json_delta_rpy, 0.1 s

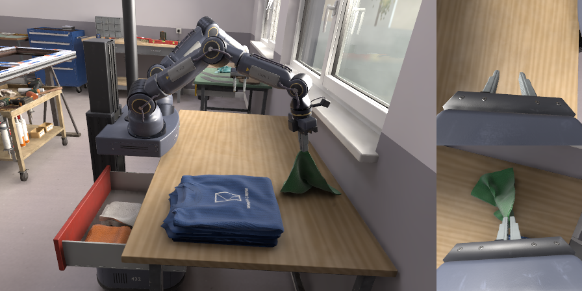R 662 -385 999, 25 3 -97, 27 -96 4, 4. L 489 362 1009, -1 -49 -87, -100 2 -1, 43. Base. Camera 320 -1348 1421, 4 91 -41, 100 -1 7

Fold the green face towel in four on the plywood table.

{"right": {"position": {"x": -6.3, "y": 9.2, "z": 12.9}, "rotation": {"roll": -1.0, "pitch": 0.5, "yaw": 3.0}, "grip": 0.06}, "left": {"position": {"x": -0.3, "y": -5.4, "z": -0.4}, "rotation": {"roll": -1.2, "pitch": 0.0, "yaw": 0.0}}}
